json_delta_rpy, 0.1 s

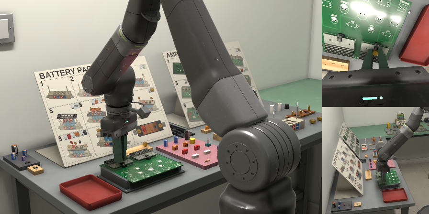R 539 -125 43, 1 0 -100, -14 99 0, 12. Base. Camera -312 769 529, 60 -76 -27, -79 -62 -1

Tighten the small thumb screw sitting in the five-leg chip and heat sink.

{"arm": {"position": {"x": 0.1, "y": -0.3, "z": -0.1}, "grip": 0.24}}
